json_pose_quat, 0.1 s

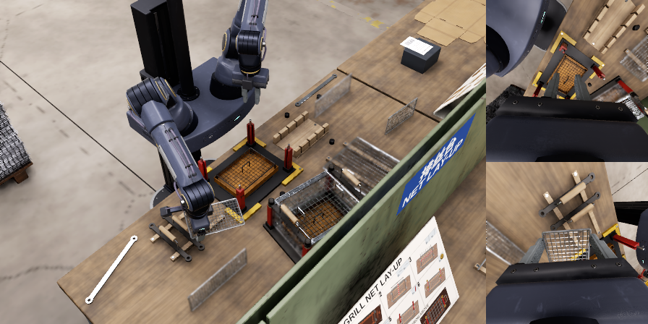R 478 -415 149, -30 10 -95, -85 43 31, 90. L 317 0 271, 0 0 -100, 87 49 0, 30. Base. Camera 1244 -926 1430, -48 46 -75, 71 70 -4
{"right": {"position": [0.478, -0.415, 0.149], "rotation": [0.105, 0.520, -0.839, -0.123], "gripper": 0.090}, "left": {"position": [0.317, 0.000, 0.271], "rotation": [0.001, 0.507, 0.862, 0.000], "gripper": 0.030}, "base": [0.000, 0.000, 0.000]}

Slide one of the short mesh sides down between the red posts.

{"right": {"position": [0.467, -0.398, 0.167], "rotation": [0.107, 0.451, -0.871, -0.164], "gripper": 0.081}, "left": {"position": [0.336, -0.015, 0.292], "rotation": [0.000, 0.433, 0.901, 0.000]}}
